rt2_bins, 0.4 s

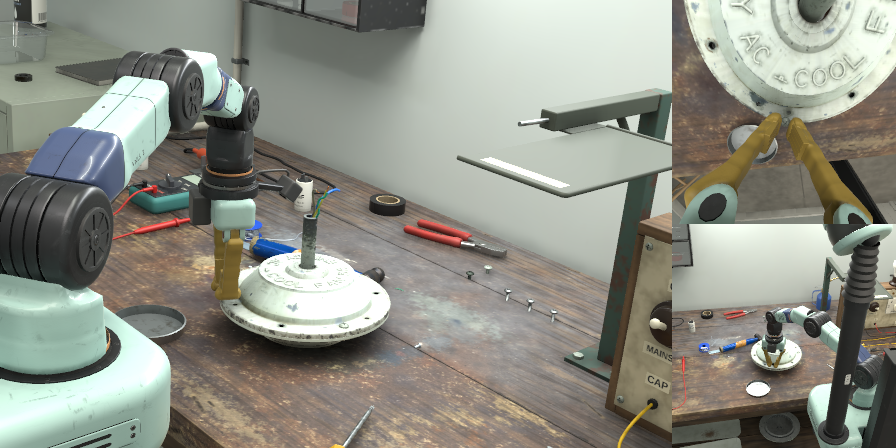R 402 221 73, 1 0 -100, -40 -91 -1, 9. Camera -293 -725 599, 63 69 -35, 75 -66 7

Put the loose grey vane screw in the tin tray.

0 90 158 124 146 105 146 237
